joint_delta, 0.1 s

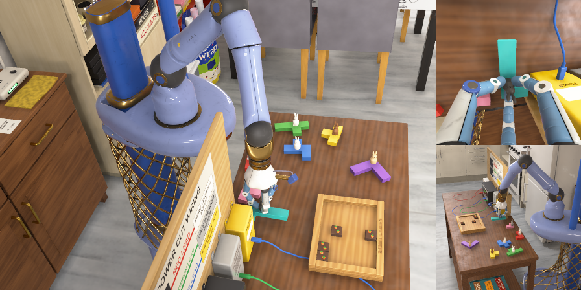R joints -16 39 -32 119 34 25 60, 469 -106 63, 7 -12 -99, -18 -98 11, 13, tips 0 -14 145, 13 7 145, -13 8 145. Torso joints 568. Base. Camera 1017 -794 1122, -52 52 -68, 77 63 -11

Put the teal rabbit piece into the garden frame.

R485487482499487518512513t500527481i466481470m535480469
